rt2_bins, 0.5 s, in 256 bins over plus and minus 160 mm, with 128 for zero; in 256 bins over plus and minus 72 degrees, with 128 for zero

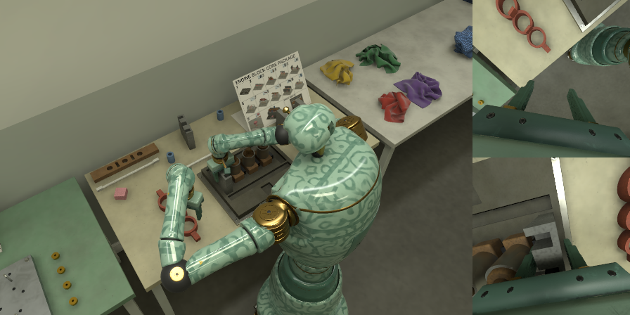R 476 26 911, 0 1 -100, 27 96 1, 49. L 348 328 1106, 1 0 -100, -93 -36 -1, 66. Base. Camera -267 737 2221, 44 -48 -76, -77 -64 -4

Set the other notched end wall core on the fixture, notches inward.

0 128 128 145 128 128 128 158 128 128 128 128 128 128 102 128 128 128
